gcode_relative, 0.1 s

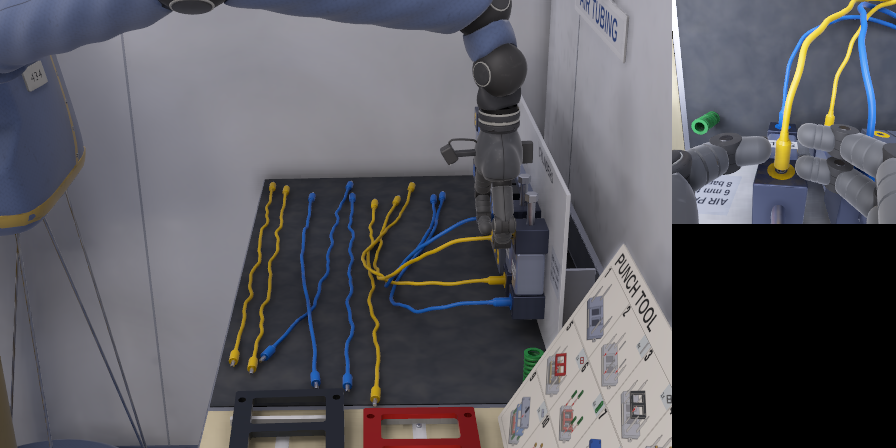R 942 -361 167, 2 0 -100, -3 100 0, 21, tips 0 -23 158, 15 21 160, -15 21 160. Base. Camera 774 -1792 821, -5 91 -40, 100 4 -3

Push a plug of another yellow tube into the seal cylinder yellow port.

G91 G1 X-4.4 Y-0.1 Z-2.1 A0.0 B0.0 C0.0 S22.7
